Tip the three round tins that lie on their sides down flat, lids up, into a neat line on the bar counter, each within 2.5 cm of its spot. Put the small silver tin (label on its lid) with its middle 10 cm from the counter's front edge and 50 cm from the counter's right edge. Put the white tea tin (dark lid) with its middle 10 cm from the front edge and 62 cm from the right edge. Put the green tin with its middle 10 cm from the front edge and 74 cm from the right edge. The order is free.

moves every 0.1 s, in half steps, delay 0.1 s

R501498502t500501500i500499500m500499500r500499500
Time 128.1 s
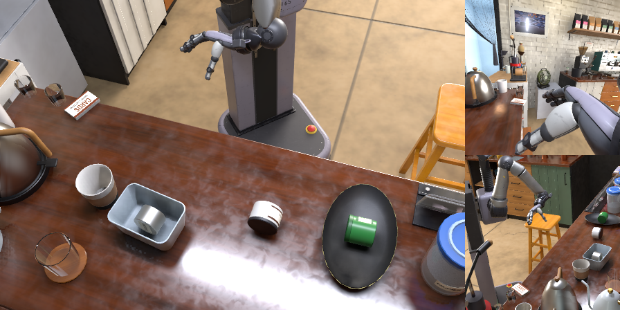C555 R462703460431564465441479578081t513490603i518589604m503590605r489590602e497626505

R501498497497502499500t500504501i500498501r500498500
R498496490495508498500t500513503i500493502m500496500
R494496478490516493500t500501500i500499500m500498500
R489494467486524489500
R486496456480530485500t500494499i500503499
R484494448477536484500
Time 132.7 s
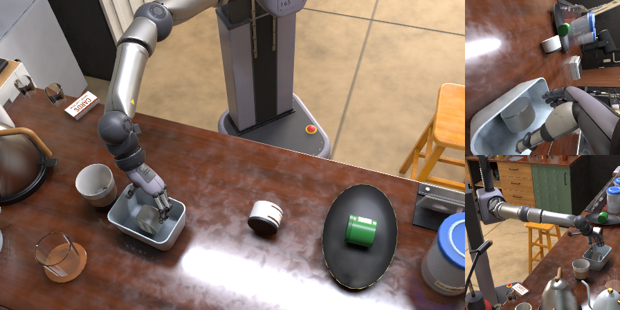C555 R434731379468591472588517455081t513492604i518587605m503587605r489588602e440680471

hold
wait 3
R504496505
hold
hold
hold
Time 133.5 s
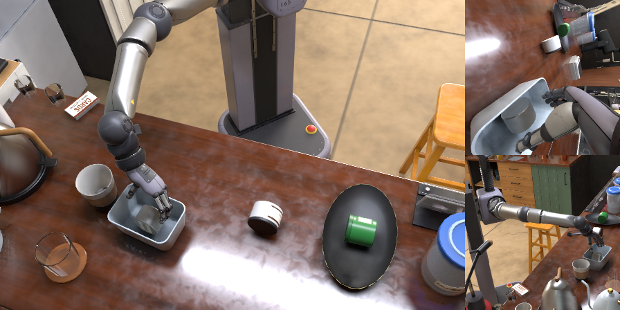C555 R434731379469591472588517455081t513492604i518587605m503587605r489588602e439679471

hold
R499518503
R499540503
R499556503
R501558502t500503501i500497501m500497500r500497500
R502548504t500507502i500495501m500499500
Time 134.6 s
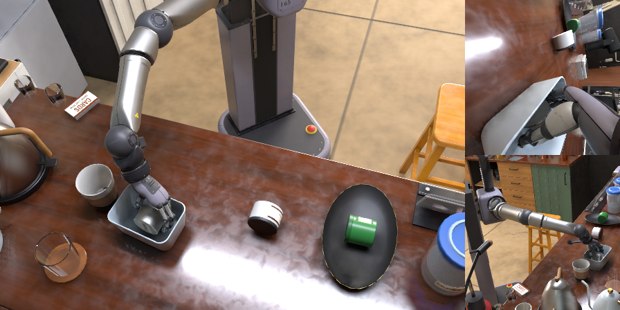C555 R434744379468591472588517455068t513501606i518580607m503584605r490585602e439684470

Rt500496499i500495499m500489500r500488500
Rt500490498i500507498m500489499r500488500
Rm500488500r500488500
Rt500510500i500497500m500500499r500499500
Rt501525500i500485501m500499500
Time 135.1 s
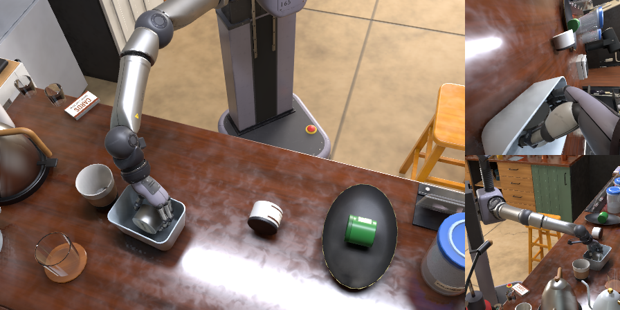C555 R434744379469591472588517455069t513496605i518584605m503570605r490571602e440684470

Rt502536497i499478500m500497499
Rt501527497m500490499r500499500
Rt501527496i499483499m500486498r500497500
hold
Ri500483499m501486498r500495500
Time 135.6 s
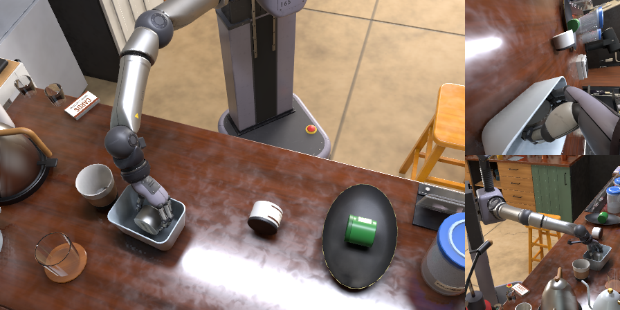C555 R434744379469591472588517455056t513506605i517575606m503574605r489573602e440684470

Rt501528496
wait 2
R502484504
R502466504
R502440504498498501500
R501420506497496499500t499529496r500497500
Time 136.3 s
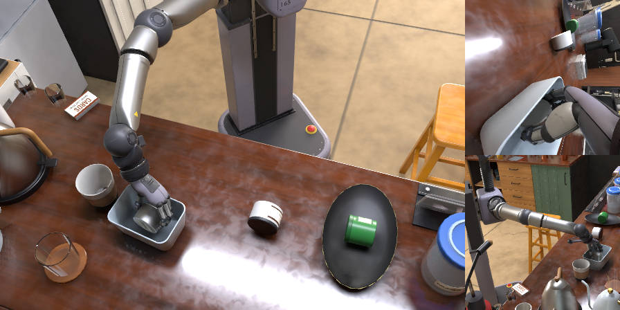C555 R434740379469591472588517456056t514505605i518574606m504573605r489571602e439683471

R499412518491488495500
R499414531485478492500
R496424548479470488500
R496434562476462487500
R497448574474458488500
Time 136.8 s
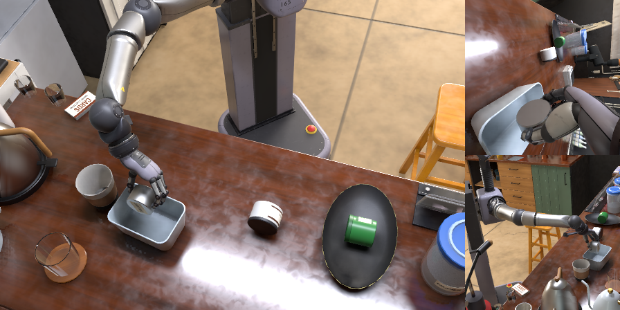C555 R433723385479589459595508468056t513505605i518574606m504573605r489571602e429682481

R500460581475456489500
R500470590475456494500e459614568
R499480598477456498500e472606564
R492490605482456504500
R489500609486454509500
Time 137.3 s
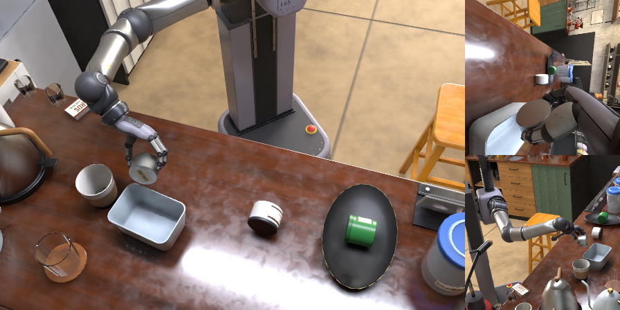C555 R433717402499581441600500499056t513505605i518574606m504573605r489571602e421703495

R491512608491452513500
R493524603497452517500e493544547
R496534595503454521500e492524544
R498544585508454523500e492512539
R500552575514456525500
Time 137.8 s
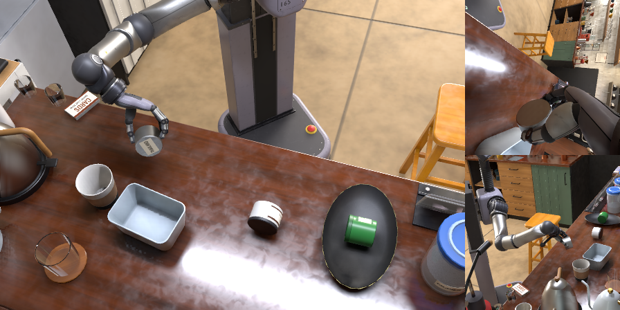C555 R432722423510580440594512531056t513505605i518574606m504573605r489571602e419713505

R499558564518458525500
R498564554520460524500
R500566542521462521500
R500556529519468518500e495480503
R502542519515478513500e493474499
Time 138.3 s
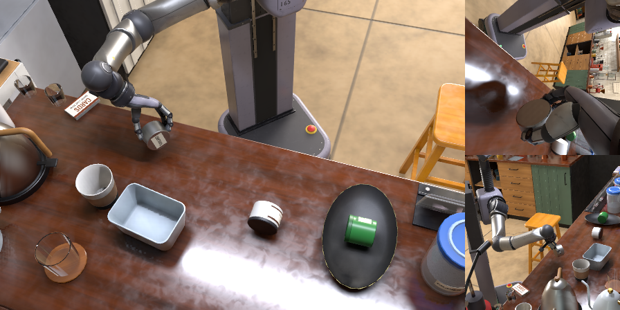C555 R432736434511588454579520558056t513505605i518574606m504573605r489571602e418712508

R502524510508486507500
Rt498529496r501496499
R501502502501498502500
R503500501
hold
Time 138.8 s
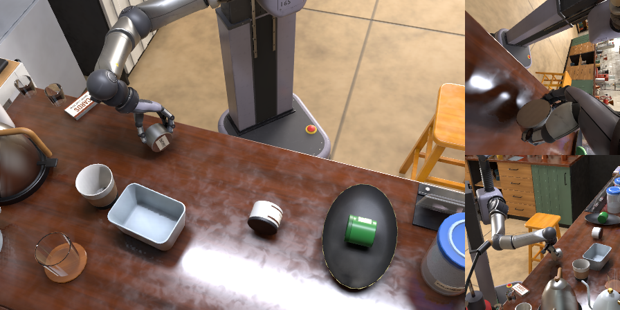C555 R432739435511590458575521563056t512505605i518574606m504573605r490571602e417710508

R503498501
hold
hold
R502498499t501529496
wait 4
R503502501
R503508501
R503512501
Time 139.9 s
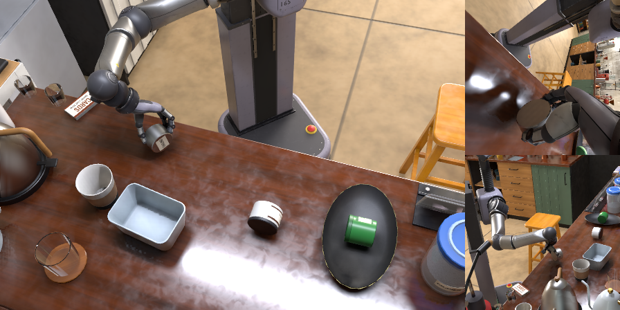C555 R432740435511590458575521563056t512505605i518574606m504573605r490571602e417710508

R502514499
R502512499
R503512501
R503512501t502529496r500497500
R503514501
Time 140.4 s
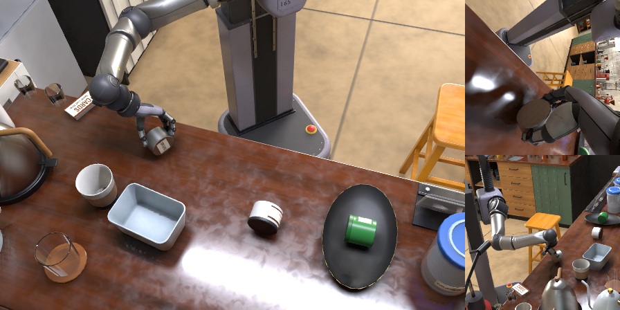C555 R432743435511590458575521563056t512505605i518574606m504573605r490571602e417710508

R501514502
R501512502
R503512501
R502512499
R503498501
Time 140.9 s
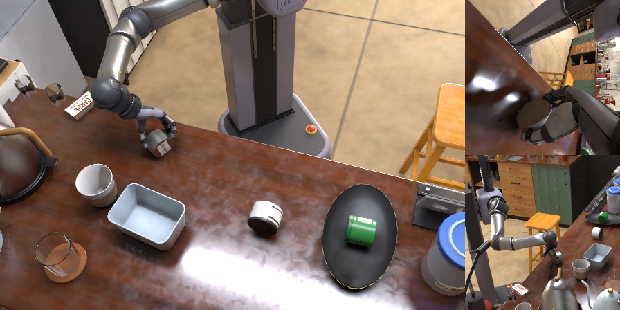C555 R432745435511590457575521563056t513504605i518573606m504573605r489571602e418711509

hold
Rm500489498r500499500
R502498499
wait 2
Rt500525497i500487499m500490498r500498500
Rt500511500i500495500m500496500r500499500
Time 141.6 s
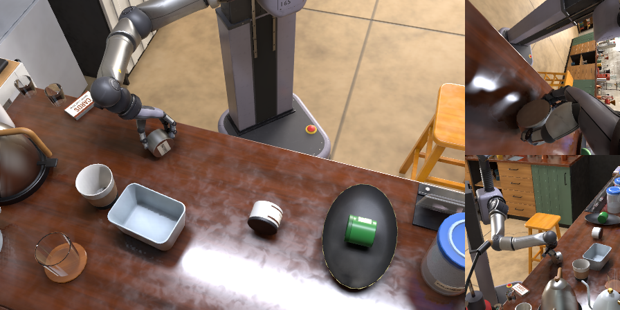C555 R432745435511590458575521563057t513504605i518574606m503573605r489571602e417711509

Rt500499500i500501500m500501500r500501500
Rt500498500i500502500m500502500r500502500
Rt500497500i500503500m500503500r500504500
Rt500497500i500503500m500503500r500504500
hold
hold
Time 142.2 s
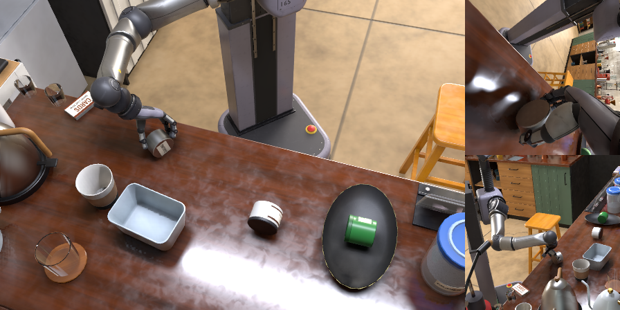C555 R432745435511590458575521563065t513499605i518578606m503577605r489575602e418711509

hold
hold
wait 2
R502498499504502505500t500495499i500504500m500509500r500509500
R504498498510504508500t500494499i500506500r500508500
R505498496520506515500t500494499i500506500r500508500
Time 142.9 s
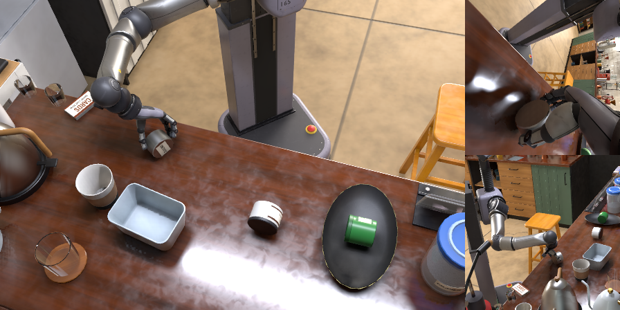C555 R432745435509590458575521563072t513497605i518580606m503582605r489580602e417710508

R505498496527510520500i500504500r500504500
R504498494531512525500t500499500
R506498493535514528500
R506498493538514529500
R507498492538516531500
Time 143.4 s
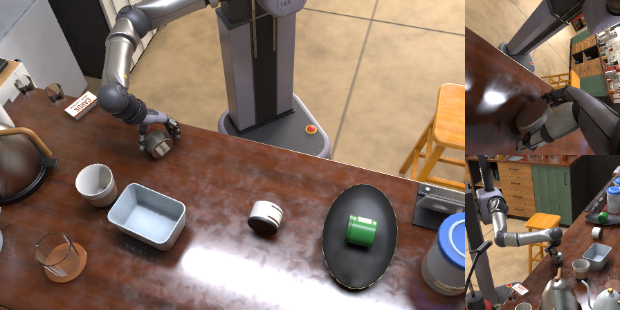C555 R432745434493597478576520561081t513492604i518585605m503586605r489586602e419702499

R506500493538516531500
R506500493538516531500
R506502493538514531500
R506502493538514531500
R506502493538514529500
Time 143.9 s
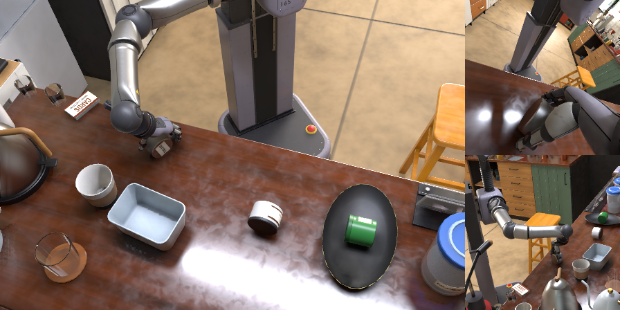C555 R432745434471595507579520559081t513493604i518586605m503586605r489586602e425692486

R504502494535514528500t500503500i500497500m500497500r500497500
R505502496528510522500t500509502i500496501
R503500497520508515500t500503500i500498500
R504500498510504508500t500509501i500496500m500498500
Rt500498499i500501499m500499500
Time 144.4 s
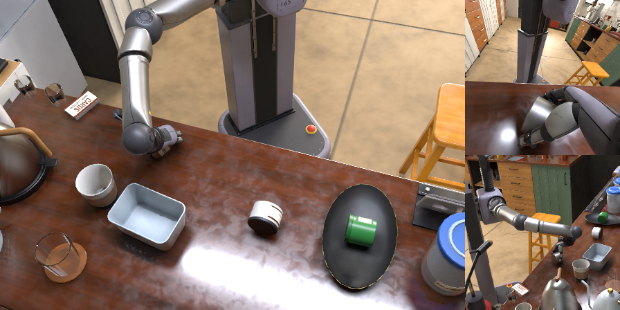C555 R432746433458586530580520556072t513498605i518582606m503583605r489583602e434687475

Ri500501499
Rt499497499i500497500m500496500r500495500
Ri500487500m500488500r500487500
Ri500487500m500488500
Rt500504500i500499500m501500500r500495500
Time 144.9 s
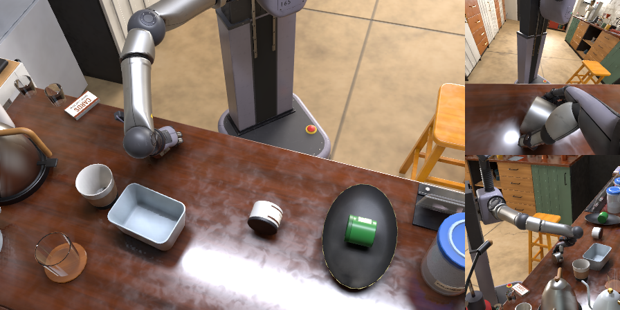C555 R432746433457585531580521556065t512498604i518574605m503575605r489575602e434687475

Rt501517500i500497500m501500500r500498500
Rt501529499i499491500m500497500
Rt502535496i499483499m500491499r501495500
Rt501532496r501494500
Rt501532495i500480498m500489499
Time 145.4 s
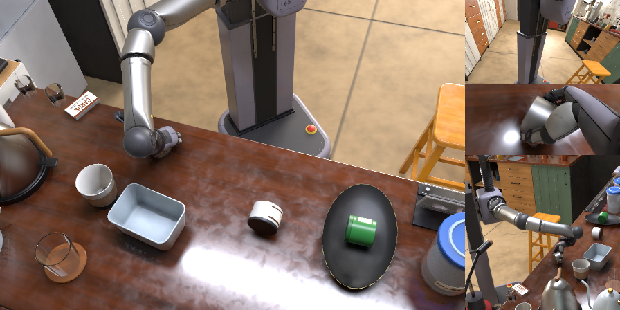C555 R432746433457585531580521556057t514504605i517573605m503574605r489573602e434687475

hold
hold
Rt500533494r501494500
hold
R500498504
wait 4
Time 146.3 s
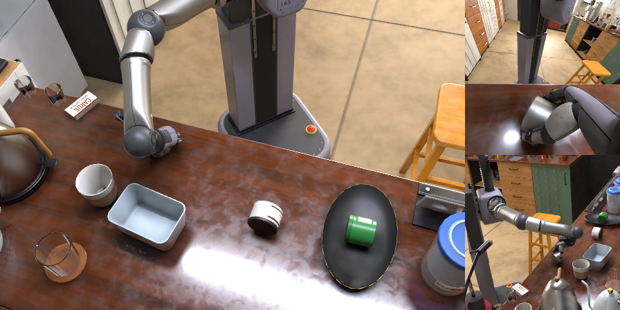C555 R432746433457585531580521556057t514504605i518573606m503574606r489573602e434687475

R501492502498502501500
R501486502496502500500
R501480502488506497500t499532494m501490498
R502478504478508495500
R500482504468514493500
R501484506461516492500
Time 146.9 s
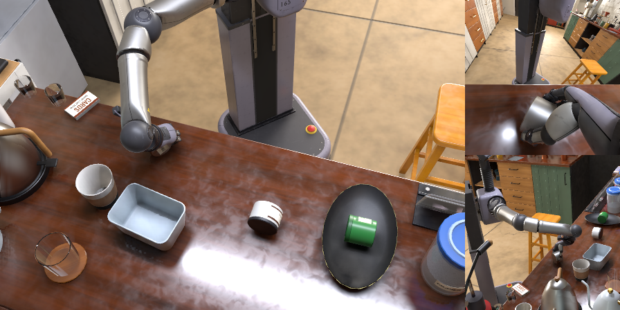C555 R432743433459588525582524552057t513504604i518573606m504574605r489573602e428688481

R501488506456518492500
R501490506456518490500
R503492505453520489500
R503492505453520489500
R503494505453520489500
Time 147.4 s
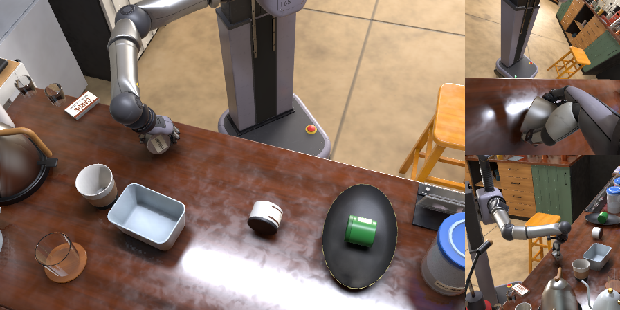C555 R432742433467594501590531532057t512504604i518573606m504574605r490573602e419701497

R503494507454520491500
R503498507454518491500
R503498507454518491500
R503502505453518489500
R503502505455520488500
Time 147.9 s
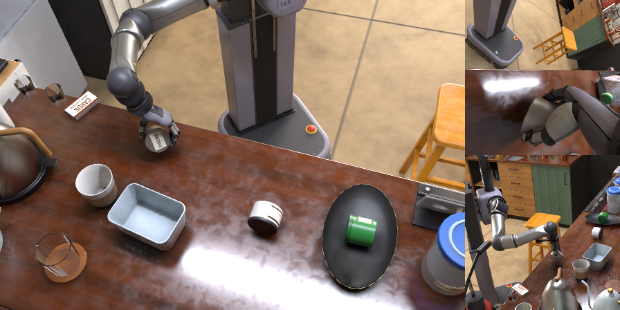C555 R432741434472592474595531509057t512504604i518573606m504574605r490573602e418715512

R503504505455520488500
R504504505454520491500
R504506505454518491500
R504506505454518491500e534558573
R504506505454518491500e532544578
